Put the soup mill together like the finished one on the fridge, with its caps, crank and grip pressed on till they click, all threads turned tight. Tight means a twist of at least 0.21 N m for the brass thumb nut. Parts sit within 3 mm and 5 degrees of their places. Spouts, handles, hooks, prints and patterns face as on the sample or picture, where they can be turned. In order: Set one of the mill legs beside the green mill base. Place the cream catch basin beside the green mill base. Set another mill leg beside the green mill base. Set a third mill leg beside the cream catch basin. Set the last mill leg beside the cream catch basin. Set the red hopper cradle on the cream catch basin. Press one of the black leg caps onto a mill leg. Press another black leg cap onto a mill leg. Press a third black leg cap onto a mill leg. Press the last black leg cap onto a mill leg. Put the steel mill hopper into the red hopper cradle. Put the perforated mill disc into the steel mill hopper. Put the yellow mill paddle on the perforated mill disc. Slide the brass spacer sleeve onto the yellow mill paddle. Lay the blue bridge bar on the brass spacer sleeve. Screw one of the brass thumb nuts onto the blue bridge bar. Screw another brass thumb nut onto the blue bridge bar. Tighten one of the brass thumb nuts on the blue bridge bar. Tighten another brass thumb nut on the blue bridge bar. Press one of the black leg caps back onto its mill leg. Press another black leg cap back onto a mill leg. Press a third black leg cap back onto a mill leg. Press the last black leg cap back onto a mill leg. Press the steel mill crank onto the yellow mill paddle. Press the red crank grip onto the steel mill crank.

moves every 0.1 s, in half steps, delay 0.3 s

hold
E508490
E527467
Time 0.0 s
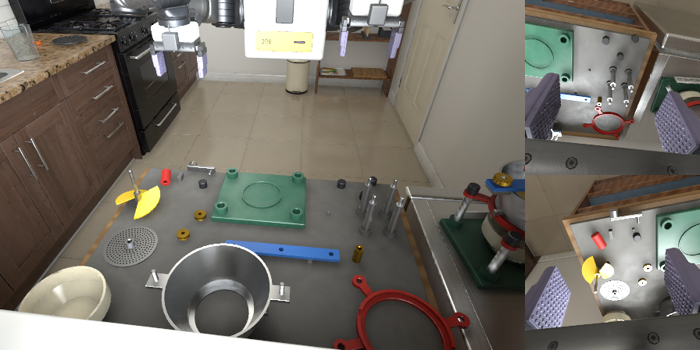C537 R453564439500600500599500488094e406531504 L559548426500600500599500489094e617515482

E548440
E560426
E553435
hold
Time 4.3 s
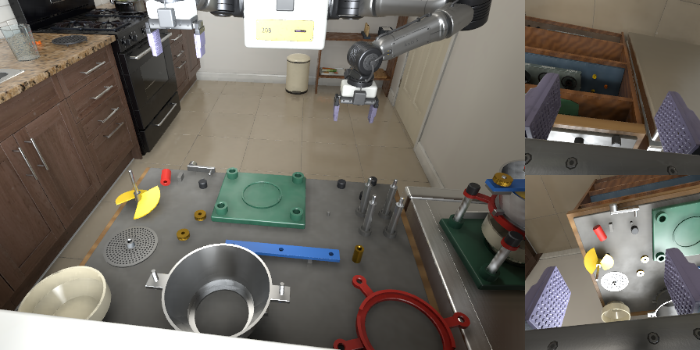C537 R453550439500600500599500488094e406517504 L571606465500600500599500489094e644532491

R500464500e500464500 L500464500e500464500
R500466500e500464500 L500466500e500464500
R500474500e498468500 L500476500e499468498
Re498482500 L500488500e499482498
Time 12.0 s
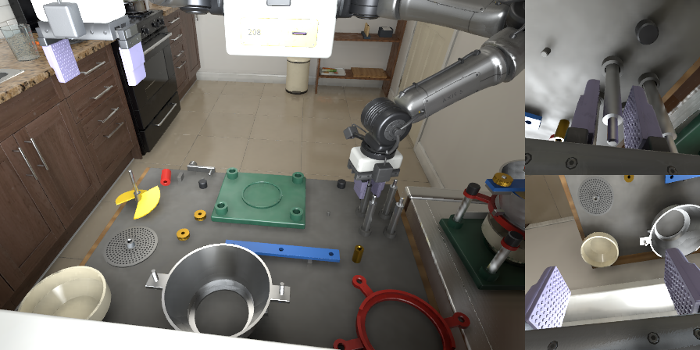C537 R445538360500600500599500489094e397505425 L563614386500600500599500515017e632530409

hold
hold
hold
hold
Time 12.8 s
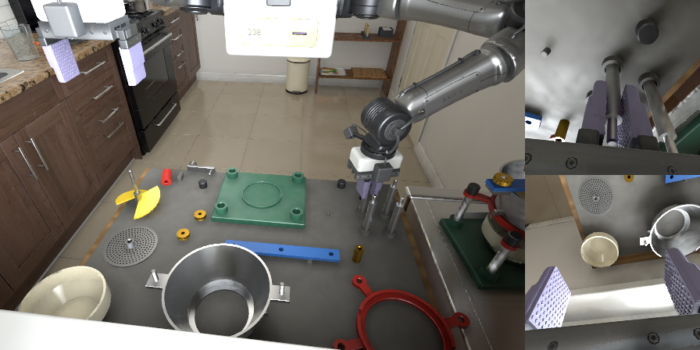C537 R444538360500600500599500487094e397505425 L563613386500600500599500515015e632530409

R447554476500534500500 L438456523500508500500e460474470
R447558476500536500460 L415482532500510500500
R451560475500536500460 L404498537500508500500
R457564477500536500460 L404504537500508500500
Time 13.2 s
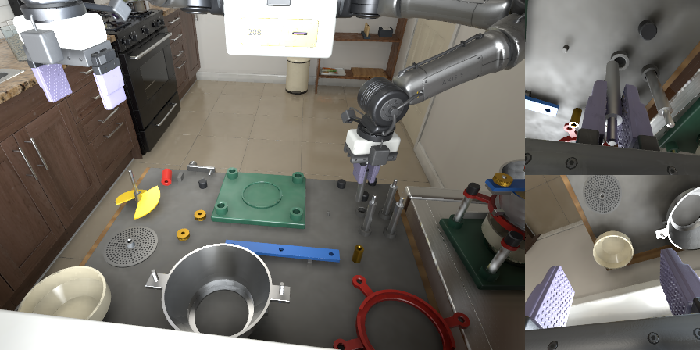C537 R435548356500600500595500467077e395510426 L555603389500600500599500511015e628525406

R463566476498536500468 L405502537500508500500e411508456
R467566476498536500500 L405500537500508500500e407506460
R473568477500536500500 L404500537500508502500e403508464
R477570476500534500500 L404500537500510502500
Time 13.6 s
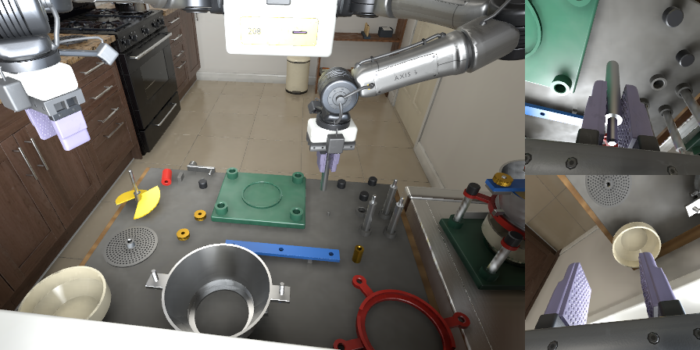C537 R426562350500600500582500443041e394516426 L534603397501600500600499505015e610526396

R483574476500534502500 L405500537500510500500
R489576475500536502500e520530482 L405502537500508500500
R493578477498536500500e524530479 L405502537500508500500
R495580476498536500500e526538481 L404500537500508502500
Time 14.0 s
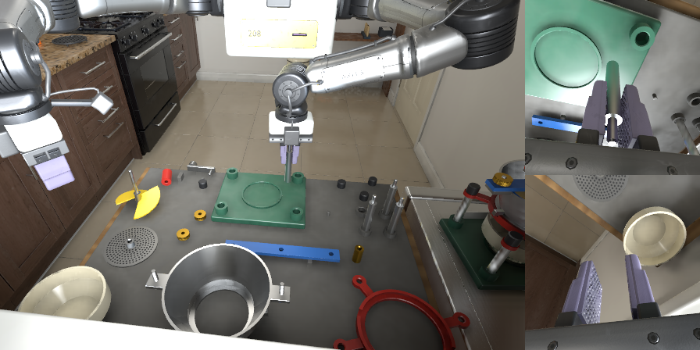C537 R420577345500600501564501423027e396524423 L513603405500600500600500497015e588528389

R497582476498536500500 L407500536500508502500
R499580476500536500500 L415500534500508500500
R499574476500534500500 L436500523500506500500
R498570478498532500500 L459500515
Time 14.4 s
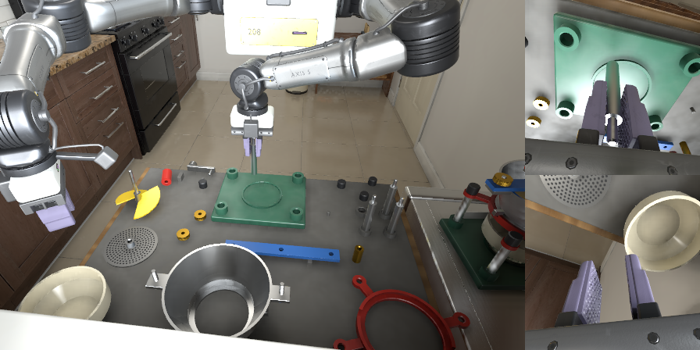C537 R419595340500600500540500408027e403533418 L492603413500600500600500492015e566531388

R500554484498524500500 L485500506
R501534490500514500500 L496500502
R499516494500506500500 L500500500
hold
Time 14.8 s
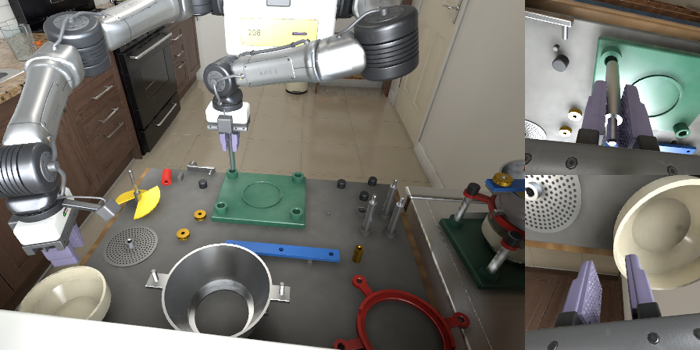C537 R419610336500600500517500402027e412542414 L482603417500600500599500489015e556533390

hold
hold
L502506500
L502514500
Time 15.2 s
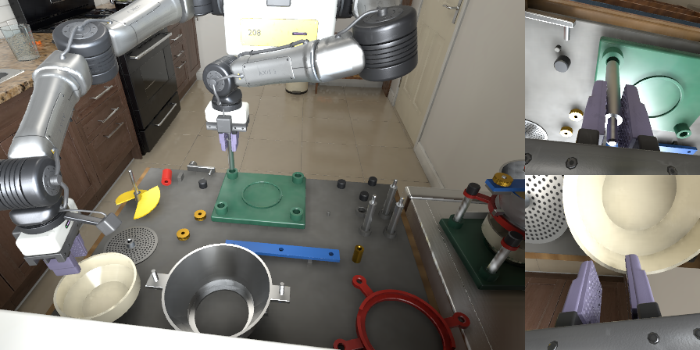C537 R419612335500600500515500401027e414543413 L482603417500600500599500489015e556533390

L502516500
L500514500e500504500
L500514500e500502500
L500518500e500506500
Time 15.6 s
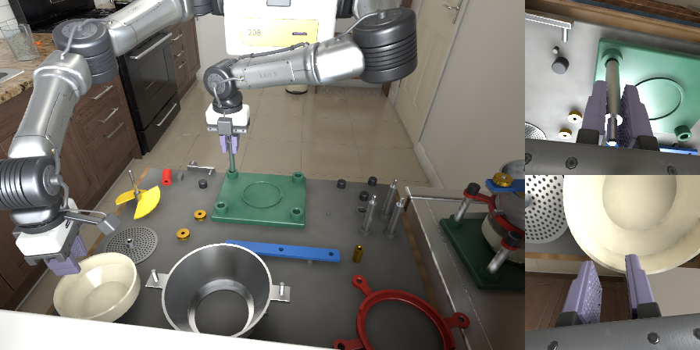C537 R419612335500600500515500401027e413543413 L483606417500600500599500489015e556535390

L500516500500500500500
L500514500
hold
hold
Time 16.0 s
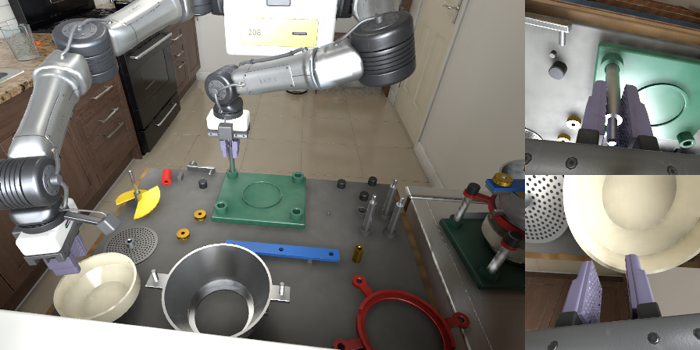C537 R419612335500600500515500401027e413544413 L483609417500600500599500489015e555536390

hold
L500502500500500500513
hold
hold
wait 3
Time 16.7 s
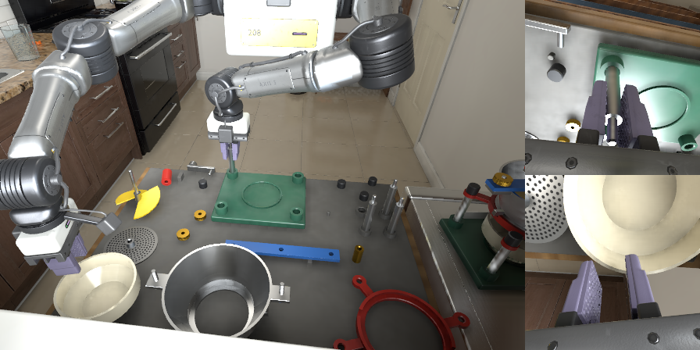C537 R419612335500600500515500401027e413543413 L483610417500600500599500489017e555537390

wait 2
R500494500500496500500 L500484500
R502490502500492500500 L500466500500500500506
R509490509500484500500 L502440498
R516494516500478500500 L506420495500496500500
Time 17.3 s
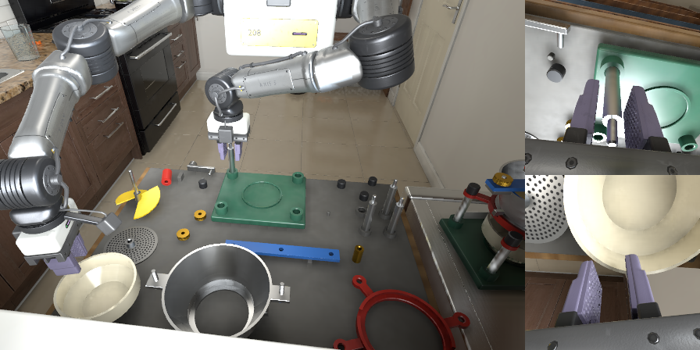C537 R419612335500600500515500401027e413543413 L483610417500600500599500489028e555536390

R523502524500476500500 L532426482500486500500e541448491
R527510527500476500500 L560446465500476500500
R525510521500482500500 L581474453500474500500
R513508513500488500500 L591494448500476498500
